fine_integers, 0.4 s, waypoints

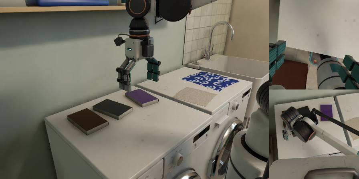R 399 275 247, 0 0 -100, 0 -100 0, 120. Camera -45 719 495, 67 -63 -39, -69 -72 -1
39938,27466,24738,31406,-3,-15,11987

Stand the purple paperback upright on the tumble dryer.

39956,27474,23784,31406,-3,-15,11987
